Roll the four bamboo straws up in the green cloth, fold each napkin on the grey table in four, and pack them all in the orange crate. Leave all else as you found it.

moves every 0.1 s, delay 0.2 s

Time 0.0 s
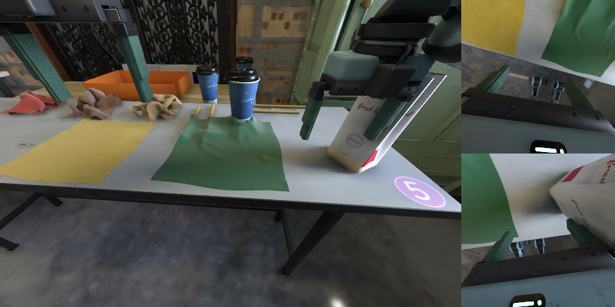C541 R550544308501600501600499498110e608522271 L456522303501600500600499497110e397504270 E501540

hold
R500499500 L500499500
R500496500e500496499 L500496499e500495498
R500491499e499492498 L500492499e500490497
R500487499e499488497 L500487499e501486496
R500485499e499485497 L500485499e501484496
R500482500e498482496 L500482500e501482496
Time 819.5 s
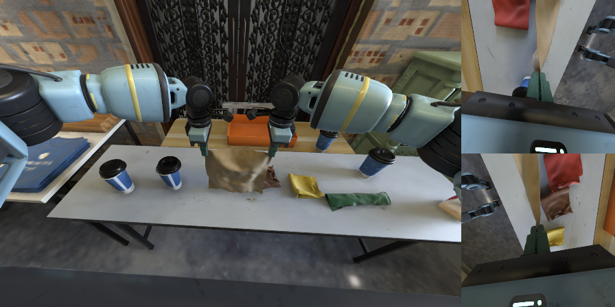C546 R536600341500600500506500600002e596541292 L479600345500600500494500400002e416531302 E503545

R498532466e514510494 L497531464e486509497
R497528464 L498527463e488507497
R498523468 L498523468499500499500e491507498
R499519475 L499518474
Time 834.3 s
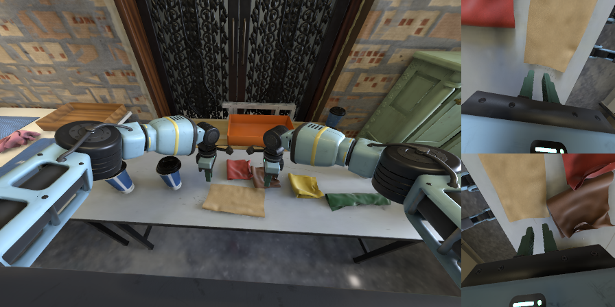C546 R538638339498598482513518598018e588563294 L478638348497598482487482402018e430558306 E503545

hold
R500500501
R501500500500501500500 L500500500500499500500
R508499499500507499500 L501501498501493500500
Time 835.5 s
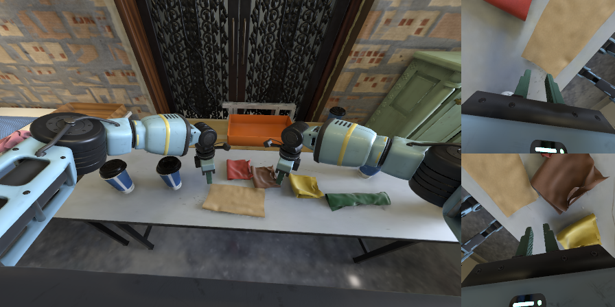C546 R551633338496599489547512587021e602558289 L479637345501599488525488404030e424553306 E503545

R519497498502516498504 L501502496502484501506
R519496498502515499500 L501501496502484501500
R519497498502515499500 L501502495502484501500
R520497498501516498500 L500502495502484501500e498494500
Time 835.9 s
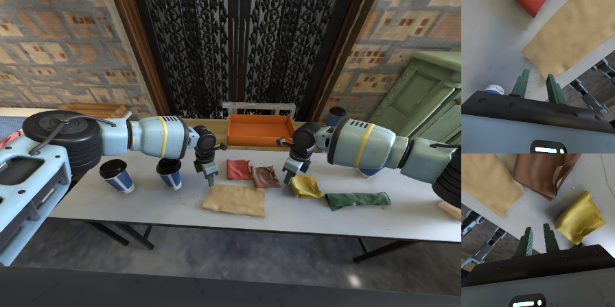C546 R559632337496600492567508574025e608556285 L479638343502600491548491413036e422552305 E503545

R520497498501516498500 L500502496502483501506
R519497498502515498500 L501502496502483501500
R519497498502515499505 L500503495502484502500
R520497498502516499500 L500502495502484502500
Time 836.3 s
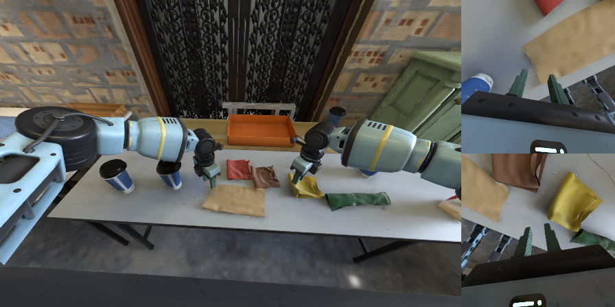C546 R568631336497600495583505556025e615555281 L479639341502600495569495428042e421550305 E503545

R520497498502516498500 L501501495502484501505
R519497498501515498500e510494492 L500502496502483501500e500494500
R519497498501515498500 L500504496502484501500
R517498498501515499500 L500509495501485500500
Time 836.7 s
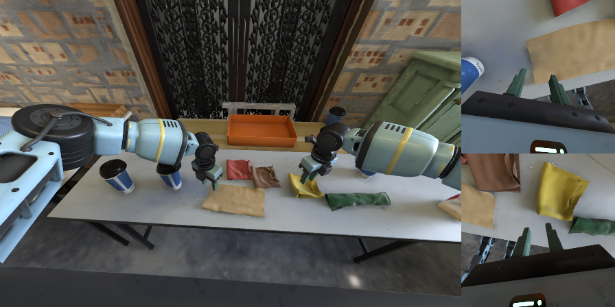C546 R576629335499600499593501535030e620554276 L480639339501600498584498446047e421549305 E503545

R513499498501514500500 L500514495500486499500
R511501498500513500500 L500518495500487498500
R511500498499512500500 L500519495500487498500
R512500498500513500500 L500519495500487498500
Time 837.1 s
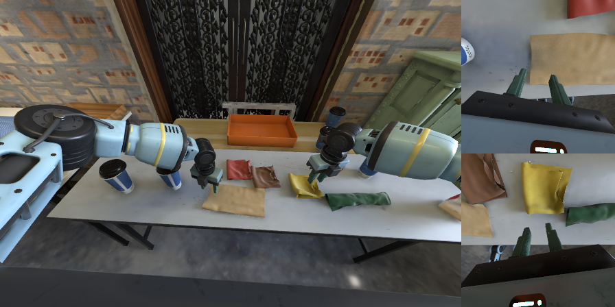C546 R583629334500600500599500514030e624552272 L479644337501600500594499467047e421549305 E503545

R511500498500512500500 L500517496500488498500
R506500499500507500500 L500510497500493499500
R502500500500503500500 L500503499e501499500
Le502497500
